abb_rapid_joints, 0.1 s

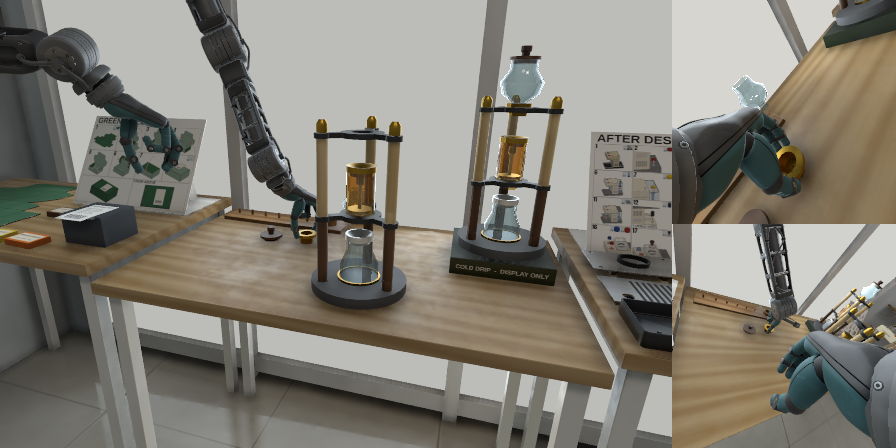R joints -9 29 -34 111 36 -54 -32, 324 -70 997, 0 0 -100, 42 91 0, 33, tips 15 23 124, 23 71 126, 6 71 126, -10 40 66. L joints 19 11 -54 36 -11 -62 129, 417 303 772, 1 2 -100, -25 -97 -2, 50, tips 15 -11 125, 24 -76 125, 6 -77 126, -10 -40 66. Torso joints 660. Base. Camera 1059 -551 1146, -51 80 -32, 84 54 1
T_ROB_R: MoveAbsJ [-9.3,28.5,-34.4,111.5,36.0,-53.8,-32.0], vmax, fine, tool0;
T_ROB_R: g_MoveTo 33.5;
T_ROB_R: Set_thumb [15.3,22.7,124.3];
T_ROB_R: Set_index [23.5,71.3,125.5];
T_ROB_R: Set_middle [6.4,71.1,125.5];
T_ROB_R: Set_ring [-9.9,40.1,65.7];
T_ROB_L: MoveAbsJ [19.4,11.4,-54.0,36.4,-10.7,-61.6,129.5], vmax, fine, tool0;
T_ROB_L: g_MoveTo 50.4;
T_ROB_L: Set_thumb [15.0,-11.1,124.5];
T_ROB_L: Set_index [24.0,-76.4,125.2];
T_ROB_L: Set_middle [6.1,-76.6,125.8];
T_ROB_L: Set_ring [-9.8,-40.0,65.7];
Set_torso [660.0];
Set_base [0.0,0.0,0.0];

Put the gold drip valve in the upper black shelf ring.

T_ROB_R: Set_thumb [15.1,22.3,124.5];
T_ROB_R: Set_index [23.4,71.5,125.6];
T_ROB_R: Set_middle [6.4,71.4,125.7];
T_ROB_R: Set_ring [-10.0,40.6,64.9];
T_ROB_L: MoveAbsJ [19.4,11.4,-54.0,36.5,-10.7,-61.7,129.5], vmax, fine, tool0;
T_ROB_L: g_MoveTo 34.7;
T_ROB_L: Set_thumb [15.5,-21.8,123.5];
T_ROB_L: Set_index [23.4,-73.7,124.7];
T_ROB_L: Set_middle [6.1,-74.2,124.3];
T_ROB_L: Set_ring [-9.8,-40.5,64.7];
Set_base [0.1,0.0,0.0];
